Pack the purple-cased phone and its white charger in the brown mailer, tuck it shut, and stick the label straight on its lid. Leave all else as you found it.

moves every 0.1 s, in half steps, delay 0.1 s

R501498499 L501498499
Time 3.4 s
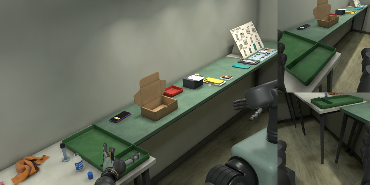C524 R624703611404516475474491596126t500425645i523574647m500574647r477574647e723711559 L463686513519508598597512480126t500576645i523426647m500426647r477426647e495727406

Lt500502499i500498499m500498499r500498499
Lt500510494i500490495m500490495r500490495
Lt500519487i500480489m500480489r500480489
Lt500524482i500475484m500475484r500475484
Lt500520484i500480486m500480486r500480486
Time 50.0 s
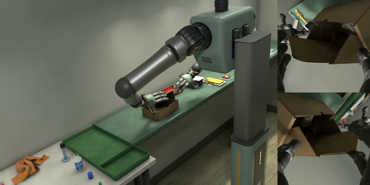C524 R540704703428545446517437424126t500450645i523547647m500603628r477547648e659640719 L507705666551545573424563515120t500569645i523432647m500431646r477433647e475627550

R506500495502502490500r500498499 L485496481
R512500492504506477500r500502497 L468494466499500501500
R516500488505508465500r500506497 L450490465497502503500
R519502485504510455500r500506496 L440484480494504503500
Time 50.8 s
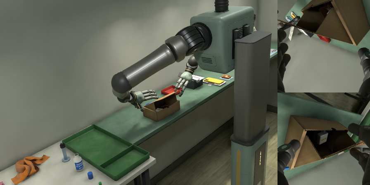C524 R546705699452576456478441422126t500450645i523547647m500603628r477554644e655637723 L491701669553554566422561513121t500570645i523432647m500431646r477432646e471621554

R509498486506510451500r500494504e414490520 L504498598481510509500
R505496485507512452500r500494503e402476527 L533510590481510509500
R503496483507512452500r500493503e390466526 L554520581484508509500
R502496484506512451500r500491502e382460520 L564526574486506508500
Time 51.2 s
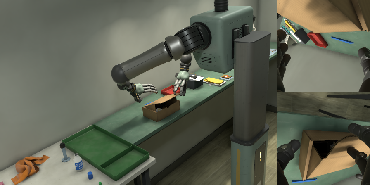C524 R548705696482591463450459423126t500450645i523547647m500603628r477548648e632632730 L495703692554566553419557511121t500570645i523432647m500431646r477432646e470620586

R499498484506510451500r500492501e377454512 L569530570487506507500
R498500486506510453500r500493499e375444505 L570532566488508508500
R499500490505510462500r500501498e400446498 L562534549495508510500
R502498490504508472500r500506497e422458493 L556538527502508511500
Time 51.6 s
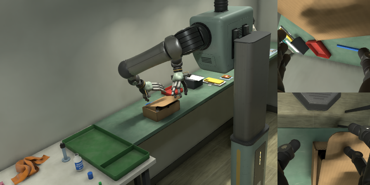C524 R548706693510594467434481427126t500450645i523547647m500603628r477542648e609621731 L509710706552573544416553512121t500570645i523432647m500431646r477432646e477623606

R508502476504504477500r500506497e442476488 L539536504514506515500
R513506461503504480500r500507497e450488484 L527528491525508518500
R514512451502504482500r500508498e452492482 L513522482526506519500
R514520454502504484500r500507500e454496480 L506512486522504515500
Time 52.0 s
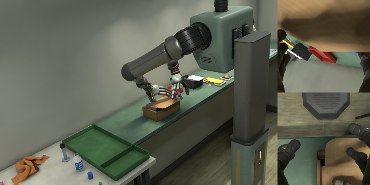C524 R550707686523592467430493429126t500450645i523547647m500603628r477550644e598617729 L515717706546572552411540523121t500570645i523432646m500431646r477432646e478628602

R509534472502502490500r500502502e465498483
R505548490503500497500r500494504e476500487 L501502499503500503500
R501552501507500507500r500494504e487502493
R497550506511500512500r500493503e493500496 L503498500
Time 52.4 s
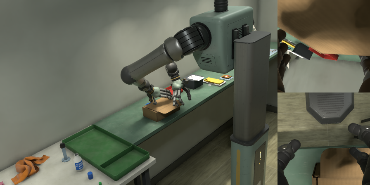C524 R551716683525592470429497430126t500450645i523547647m500603628r477552647e593617726 L515718705544571555410536525121t500570645i523432646m500431646r477432646e478629599

R495550510518500516500r500488502e501504499
R493548513522500520500r500485500
R493540513521500519500r500488500 L499496501496500496500
R491528511516500517500r500495498 L500492506489498491500
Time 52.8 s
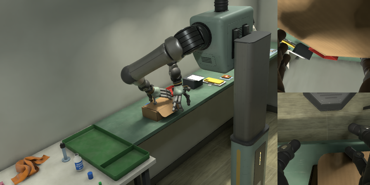C524 R549726685513598483430497429126t500450645i523547647m500603628r477541648e595618727 L514718705545571554411537525122t500571645i523432646m500431646r477432646e478629600

R488506514512502513500r500503497 L501486507479496487500
R485486519512502510500r500507497 L500484508475494482500t500498500
R484472521510502510500r500510498 L504484510475492479500
R484466521508502509500r500515499 L505486509475488479500t500495501
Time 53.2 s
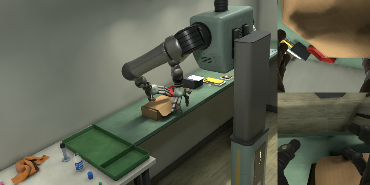C524 R547726689505599491430497429126t500450645i523547647m500603628r477542645e597617728 L513715708551573545415550514125t500574643i523432646m500431646r477432646e480626608

R487464518505502506500r500516499 L504486507478484480500t500494502
R488462514504500504500 L503486509481482480500t500493502
R491462514505500506500r500508500 L501490507485484484500
R492464515507502507500r500500502 L501494504490488490500t500493502
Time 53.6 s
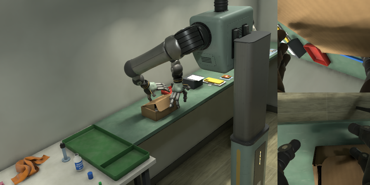C524 R544719692501600495430497428126t500450645i523547647m500603628r477555645e599613730 L513713710556572541422562497123t500572644i523432646m500431646r477432646e482626613

R490466518507502507500r500494503 L503496500t500493502
R487470521508502509500r500492503
R485476522508502509500 Lt500494502
R482484522508502509500e503486506 Lt500495502
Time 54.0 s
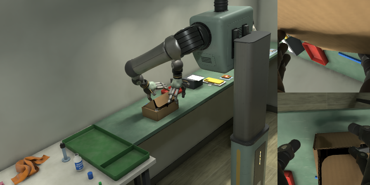C524 R542713697496600500430497428126t500450645i523547647m500603628r477552648e601610732 L513712711556572541423564494120t500568645i523431646m500431646r477432646e483626613

R488488514e501488504
Re499494501 L504500496500500500500i500502501
R499494501 Lt500497501
Lt500498501
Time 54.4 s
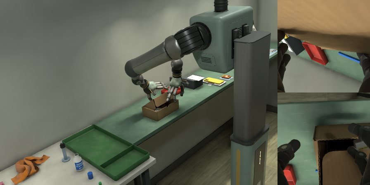C524 R541712698494600502430497429126t500450645i523547647m500603628r477550648e600608733 L513713711556571542423564494119t500568646i523430646m500431646r477432646e482626613

L506500495500502500500i500503501
L506502492503506503500t500499501
L509504489505510509500i500503501
R500496500 L509506486507512510500t500499500
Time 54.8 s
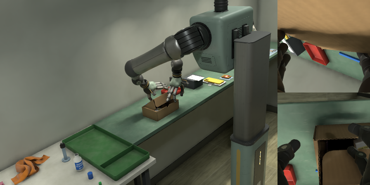C524 R541712699494600502430497429126t500450645i523547647m500603628r477550648e600608733 L513713710556572541422562498119t500568646i523431646m500431646r477432646e482626613

R501496499 L508506485508512512500i500504501
R502494496 L506508486510512513500t500500499
R503494494 L506510486512510513500t500501500
R503494494 L505510485511508512500t500501500
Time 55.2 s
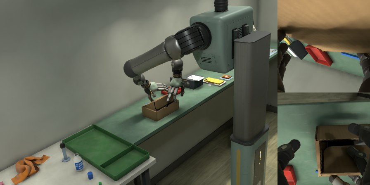C524 R542712698494600502430497428126t500450645i523547647m500603628r477550648e601608733 L514714709553573542417555508119t500568645i523431646m500431646r477432646e481626610

R503494497 L503508486510508510500t500501500
Li500504501
R499494501500502503500
Lt500501499
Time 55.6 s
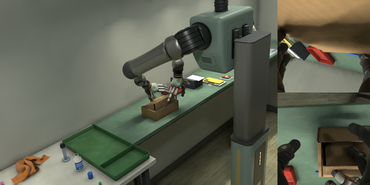C524 R542712697493600502430497428126t500450645i523547647m500603628r477550648e601608733 L514714708552573544416552512120t500569645i523431646m500431646r477432646e480626609

hold
R500494500
R506492495 L503506492504502504500
R512492489 L503508492507504507500
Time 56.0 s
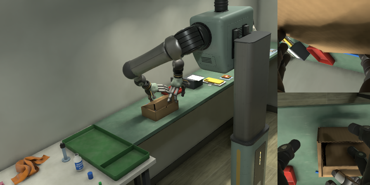C524 R542712697493600502430497428126t500450645i523547647m500603628r477550648e601608733 L514714708552573544416552513121t500570645i523431646m500431646r477432646e480626609

R518490481 L502508490510506510500
R523488475r500498500 L502508490512506510500i500505501
R529482470 L502510490514506512500i500504501
R532476467 L500510492517504512500
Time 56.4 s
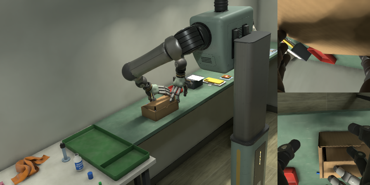C524 R547710692492600502430496429126t500450645i523547647m500603628r477548648e603608734 L514716707548573548413544520121t500570645i523433647m500431646r477432646e479628604

R532474467 L500510494518502513500
R529474470 L500510494518502513500
R526474475 L500508494517502512500
R520478481e496484501 L497508494515502510500i500503501
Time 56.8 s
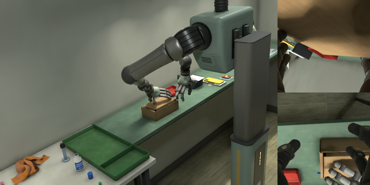C524 R554704686492600502430496429126t500450645i523547647m500603628r477548648e605607735 L514718706543570557410534527121t500570645i523433647m500431646r477432646e478630599

R513484485e489480500 L499506496514502509500
R510488488e489480500 L499506496513502507500
R506492495e493488498 Li500503501
Re499498499 Li500503502
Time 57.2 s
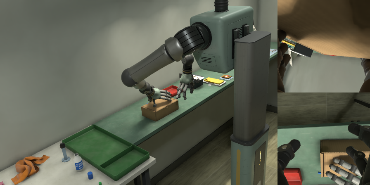C524 R556702684492600502430496429126t500450645i523547647m500603628r477548648e603603735 L514720706541568561409527530121t500570645i523432646m500431646r477432646e478632596

L501500499
hold
R506498500t500491500i500525498m500470518r500528496 L501496499t500498500i500503500m500503500r500502500
R518498508t500495500i500555483m500465519r500555481 L497476497t500494500i500505499m500506500r500506500
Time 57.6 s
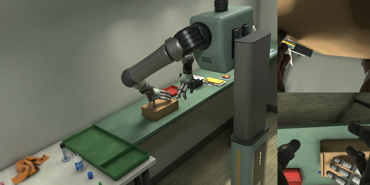C524 R556702684493600502430496429126t500449645i523551647m500600631r477552649e603603735 L514720705541568561409527530120t500570645i523432647m500432646r477433646e478632596

R533496515t500499500m500466515 L492450491500498500500t500491500i500508499m500509500r500509500e479472489
R547494527501502501500t500505500i500533483m500478505 L486428480493486487500t500489500i500509499m500510500r500511500
R555494536503504503500m500485501 L485424467485470473500t500491500i500510500m500511500r500511500
R560494543504512504500t500503500m500488500 L489438459479454460500t500493500i500510500m500512500r500511500
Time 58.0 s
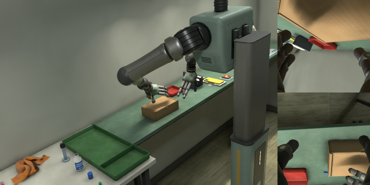C524 R565701690492600503429496430097t500449645i523600631m500563646r477602630e615602739 L511707702540567562409538518099t500559645i523443646m500443646r477444646e473626588

R558494553504522507500t500493500m500488500 L493458455473442448500t500494500i500511500m500512500r500511500
R555494564507534513500t500488500m500488500 L496472452472438444500t500494500i500512500m500512500r500512500
R549494572509542516500m500488500e610486503 L496476455472440444500t500493500i500512500m500512500r500512500
R544494576511548520500m500488500e613486495 L496480455472440441500t500492500i500512500m500512500r500512500
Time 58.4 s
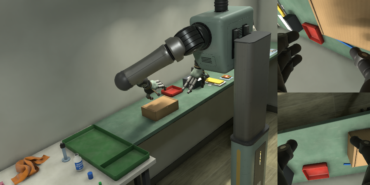C524 R576700704485598511415492449091t500440645i523599633m500549646r477602630e638600741 L509699692537565566434568470079t500553645i523456647m500457646r477457646e472628573

R539494579509552524500m500488500 L496480455474440440500t500491500i500512500m500512500r500512500e503502442
R540494578506554527500m500488500 L496480452475440441500t500490500i500512500m500512500r500512500e505498444
R540494580506554530500m500488500 L496478452474440440500t500490500i500512500m500512500r500512500
R541494582505552531500t500504500m500497500 L496480452475442438500t500490500i500511500m500510500r500506500
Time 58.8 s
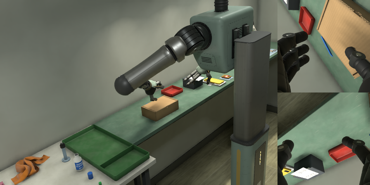C524 R584699722473593524404476485080t500438645i523599633m500536646r477602629e666598735 L508695682534563570490576436056t500544645i523469647m500470646r477471647e473628560

R539494582503550533500t500515500i500503498m500490498r500499501 L496480455476442437500t500490500i500505500m500505500r500505500
R539494582500550535500t500507500i500504496m500499500r500500499 L496480455478442436500t500489500i500505500m500503500r500504500
R539494582500548538500t500508500m500496501 L494480453478442436500t500488500
R537494580499546540500t500506499m500498501 L496480452478444436500t500498500i500501500r500501500
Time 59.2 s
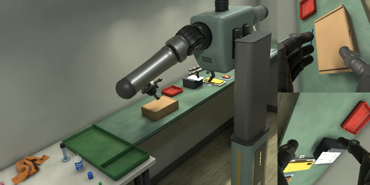C524 R593697741462584538415452521067t500446645i523601630m500531646r477600631e687594723 L507690672531560574552554434039t500533645i523476647m500476646r477476647e476626547

R536496579499544540500t500509500 L496478452479446434500t500493498i500505499m500505499r500505499e506474451
R533496573497540538500t500511500 L494480453479446434500t500498500i500501500m500501500r500501500
R531494565496534534500t500512500 L496480457482448437500t500495500
R523496550496526528500t500512500 L497484465485458449500t500496501r500498501
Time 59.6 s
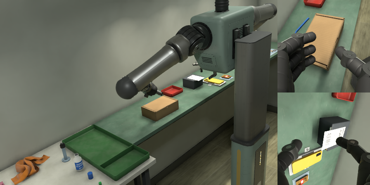C524 R600696758453574548441433545055t500456645i523602629m500528647r477598633e694592718 L506686663528557577591510459033t500528645i523478646m500478646r477478646e477620535

R516496534498518521500t500512500 L497488473490472463500t500493498i500503499m500503499r500502499
R508498517500510511500m500498500 L499494484495486480500t500486495i500507498m500507498r500507498
Rt500510498i500498502m500482495r500503498 L500498494499494493500t500499500i500499500m500499500r500499500
Rt500501500i500500501m500499500r500504496 Lm500497501
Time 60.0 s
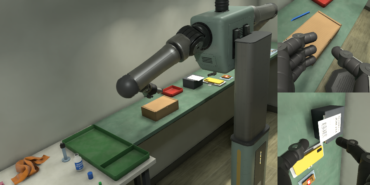C524 R603696763450569552452428550040t500467645i523602629m500525646r477598633e694592717 L505684659527556578596491473020t500519642i523482645m500482645r477482645e478618532

Rt500503500m500503501r500504496
Rm500509502
hold
L502500496
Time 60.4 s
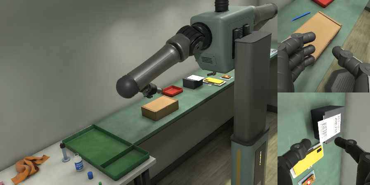C524 R603696763450569552452428550040t500470645i523602629m500527646r477602629e694592717 L505684659527556578596492473029t500524645i523478646m500478646r477477647e478618532

R499498496
hold
hold
hold
R501518507508500509500t500503500m500497500
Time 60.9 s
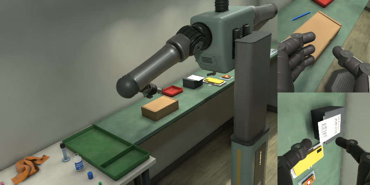C524 R602696763450569552452428550040t500470645i523602629m500528646r477602629e694592717 L505685659527556578596492473029t500524645i523478646m500478646r477477647e478618532

R504540519518500516500t500505500m500495500
R509560527525502523500
R506570533530502529500t500505500m500495500
R503568533532500528500t500505500m500495500e423612523
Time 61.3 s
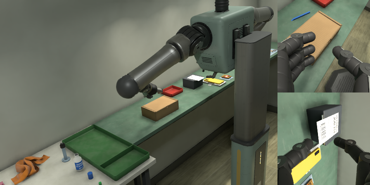C524 R603705768442555561463416540032t500474645i523602629m500524646r477602629e683605725 L505685659527556578596492473029t500524645i523478646m500478646r477477647e478618532

R495558532528500523500t500505500m500495500
R486536529518502516500t500505500m500495500 L502498496
R475514529508502509500t500505500m500495500
R477504528t500505500m500495500
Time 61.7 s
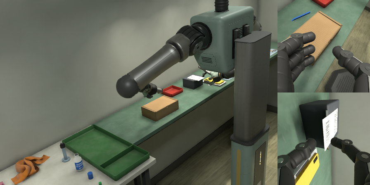C524 R601716776436535568476406525021t500479645i523602629m500518646r477602629e671622725 L505685659527556578596492473029t500524645i523478646m500478646r477477647e478618532

R478502523t500505500m500495500
R485498514t500505500m500495500
R496498504t500505500m500495500
R501498499t500505500m500495500
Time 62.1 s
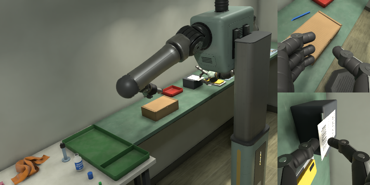C524 R597716780436534569477406525010t500484645i523602629m500513647r477602629e670623726 L505685659527556578596492473029t500524645i523478646m500478646r477477647e478618532

Rt500505500m500495500
Rt500505500m500495500
Rt500505500m500495500
Rt500505500
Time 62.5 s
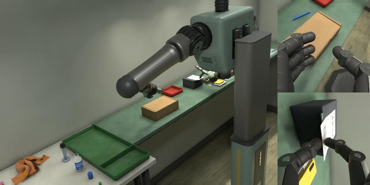C524 R597716780436534569477406525000t500490645i523602629m500507647r477602629e670623726 L505685659527556578596492473029t500524645i523478646m500478646r477477647e478618532

Rt500504498m500493497r500500501
Rt500513493i500496503m500478488r500497503
Rt500522487i500494505m500466477r500494505
Rt500524485i500494505m500463473r500494505
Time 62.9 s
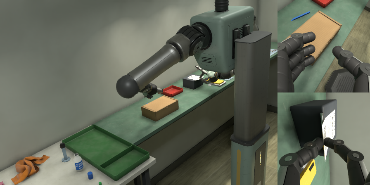C524 R597716780436534569477406525000t500492644i523600631m500506647r477601630e670622726 L505685659527556578596492473029t500524645i523478646m500478646r477477647e478618532

Rt500524485i500494505r500494505
R502492496t500523486i500494505r500494505
R502480496i500493505r500493505
R503468494i500493505m500464475r500493505
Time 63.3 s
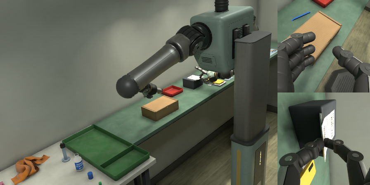C524 R596715780436534569477406525000t500493644i523594636m500505646r477594636e671621726 L505685659527556578596492473029t500524645i523478646m500478646r477477647e478618532

R503460494r500493504
R503448497i500496503r500493504
R501434499
R499426499i500499500r500494503e534444498
